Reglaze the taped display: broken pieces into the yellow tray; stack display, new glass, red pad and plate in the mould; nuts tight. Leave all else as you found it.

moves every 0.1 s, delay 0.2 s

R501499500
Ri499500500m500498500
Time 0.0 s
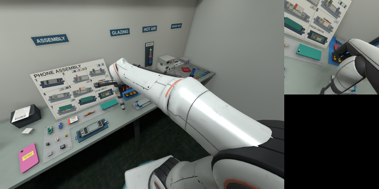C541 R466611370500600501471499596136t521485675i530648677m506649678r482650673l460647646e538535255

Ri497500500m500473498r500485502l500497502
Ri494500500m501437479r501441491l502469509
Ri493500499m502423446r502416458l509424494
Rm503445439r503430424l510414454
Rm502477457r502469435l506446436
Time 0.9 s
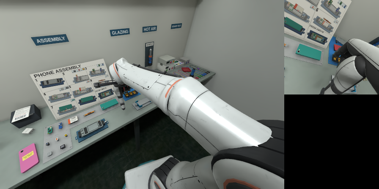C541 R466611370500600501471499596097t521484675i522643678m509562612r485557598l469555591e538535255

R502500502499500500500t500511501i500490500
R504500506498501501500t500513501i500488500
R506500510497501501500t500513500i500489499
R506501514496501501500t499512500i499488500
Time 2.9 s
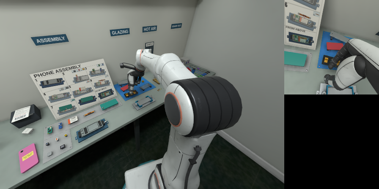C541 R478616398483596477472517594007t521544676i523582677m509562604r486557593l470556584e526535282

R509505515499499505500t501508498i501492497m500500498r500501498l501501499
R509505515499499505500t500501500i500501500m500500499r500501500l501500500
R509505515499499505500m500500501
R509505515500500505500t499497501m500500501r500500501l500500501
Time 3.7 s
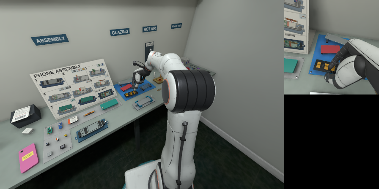C541 R484620411469591473466516593007t521546676i523586678m509562606r486557594l470556585e527539298

R508506514501499506500
R508506514501499506500
R509506514501499506500
R509506513501499506500
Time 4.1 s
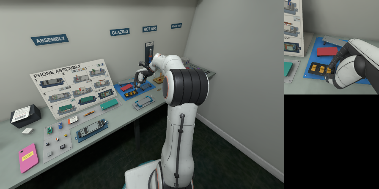C541 R487623418462589473462512592007t521546676i523586678m509562606r486557594l470556585e529542305

R508506513502500506500
R508506513502500506500
R508506513502499506500
R507506512503499505500
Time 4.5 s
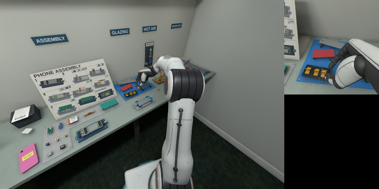C541 R489626425455585473460507591007t521546676i523586678m509562606r486557594l470556585e530546313

R506505510503500505500
R504503507
R503502504501500502500
R502500502
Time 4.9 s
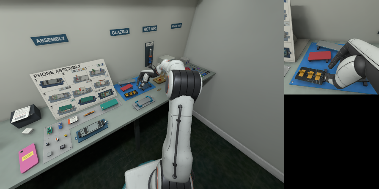C541 R491629431449583475458501591007t521546676i523586678m509562606r486557594l470556585e533550319

R501500500
hold
hold
hold
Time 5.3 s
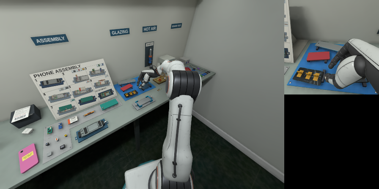C541 R492629432448582476458500591007t521546676i523586678m509562606r486557594l470556585e534551321

hold
hold
R500498498
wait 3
R498500497500501500500
R495502494499501500500
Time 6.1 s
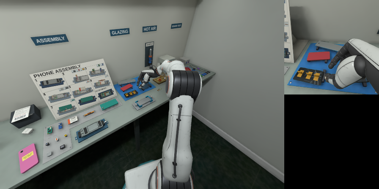C541 R492629431448582476458500591007t521546676i523586678m509562606r486557594l470556585e534550320

R490504490498502500500
R486506488498503499500
R483507485498503499500
R484506485498503499500
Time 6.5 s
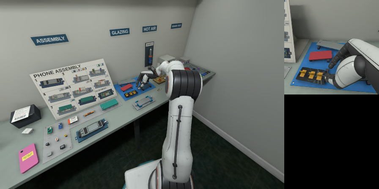C541 R489631429448582475460502592007t521546676i523586678m509562606r486557594l470556585e533549319

R488505489498502499500
R493502493
R497501497
hold
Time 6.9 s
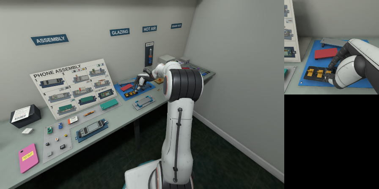C541 R484633423448582475464505593007t521546676i523586678m509562606r486557594l470556585e531546313

hold
hold
R501500499
R501502499
R500503498
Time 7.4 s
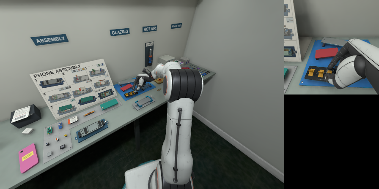C541 R483633422448582475464505593007t521546676i523586678m509562606r486557594l470556585e530546313

R500503498
R500503499
R501503499
R500502499
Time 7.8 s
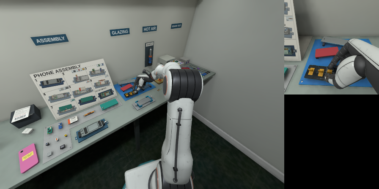C541 R484635422448582475464505593007t521546676i523586678m509562606r486557594l470556585e530546313

R500502499500501500500
R500502499
R500499499500500500500i499501500
hold
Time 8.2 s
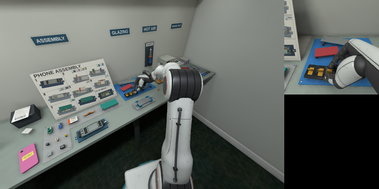C541 R483636422448582476465505593006t521546676i523586678m509562606r486557594l470556585e530546313

Ri499502500
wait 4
R501499499502500501500i499502501
R501498498505500502500t500502500i500500501
Rt500505500i500496500
Ri501494500
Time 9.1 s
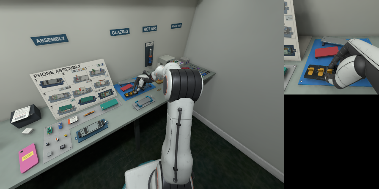C541 R484636422447582477464503593007t521546676i522587678m509562606r486557594l470556585e530546313

Rt500504500i501494500
Rt500504500i501495500
Rt500504500i501494500
Rt500504500i501494500
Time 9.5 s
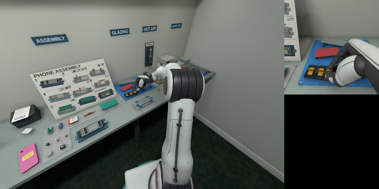C541 R484636422446582479464501593000t521551676i523581679m509562605r486557594l470556585e531545312

Rt500504500i500495500
Rt500504500
Rt500502499i500495498
Rt500506498i501491497m500500497r500500497l501500497
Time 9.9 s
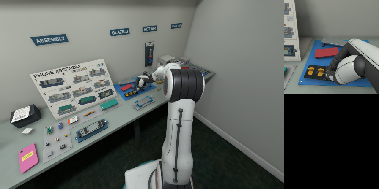C541 R484636422446582479464501593000t522555677i523576679m509562605r486557594l470556585e531545312

Rt501510496i502488495m500499495r500500496
Rt501511496i502489496r500500496l501501496
Rt501512496i502489496m500500495r500500496l501501496
R501494499m500500495r500500496
